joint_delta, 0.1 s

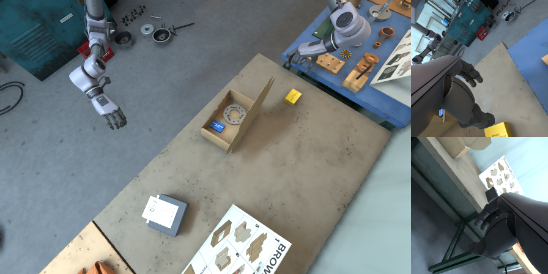R joints -10 23 121 43 -55 -42, 467 -278 49, 40 0 -91, 65 71 29, 32, tips 15 24 124, 23 70 125, 5 70 125, -13 71 122, -33 72 110. L joints -2 74 88 111 -101 -132, 333 539 117, 20 -16 -97, 61 79 0, 65, tips 15 -7 124, 24 -86 126, 5 -87 125, -11 -40 66, -27 -38 60. Torso joints 445. Base. Camera 874 107 802, -36 -1 -93, 10 99 -5

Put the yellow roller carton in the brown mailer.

R500502500499500501500t500500500i500501500m500501500r500501500l500500500 L495504503504507499501t500500500i500500500m500500500r500500500l500500499 B499532458
